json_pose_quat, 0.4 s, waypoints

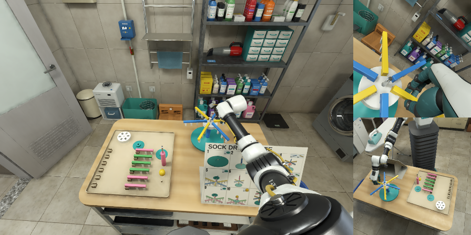R 504 -596 177, 0 -1 -100, 84 -55 1, 6, tips 14 35 124, 23 56 126, 6 56 125, -10 43 56, -22 42 51. Base. Head -30 42. Camera 65 -48 790, 64 -37 -67, -50 -87 0
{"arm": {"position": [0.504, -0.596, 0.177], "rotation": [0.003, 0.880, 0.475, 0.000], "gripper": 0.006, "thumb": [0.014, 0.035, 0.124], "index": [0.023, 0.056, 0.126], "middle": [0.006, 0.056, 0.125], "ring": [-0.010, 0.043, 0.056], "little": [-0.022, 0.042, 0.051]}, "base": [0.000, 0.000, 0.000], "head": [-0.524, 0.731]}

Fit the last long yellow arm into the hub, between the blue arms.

{"arm": {"gripper": 0.012, "thumb": [0.014, 0.031, 0.124], "index": [0.023, 0.059, 0.126], "middle": [0.005, 0.060, 0.126]}, "base": [0.000, 0.000, -0.001]}
